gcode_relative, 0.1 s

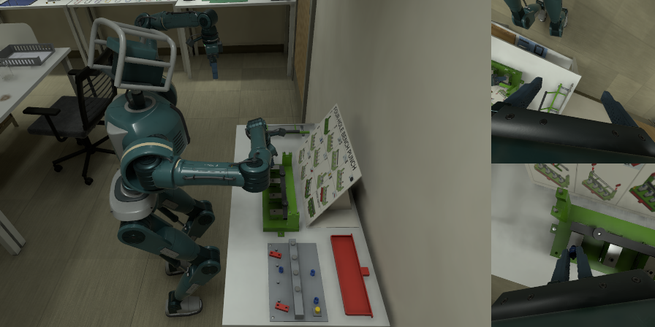R 470 -14 86, 27 9 -96, 31 -95 0, 14. L 304 321 356, 0 0 -100, 0 100 0, 110. Base. Camera 217 -1004 1007, 11 73 -67, 98 -19 -4

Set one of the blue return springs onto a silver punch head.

T1 G91 G1 X1.2 Y0.3 Z-1.7 A0.0 B0.0 C0.0 S3.8
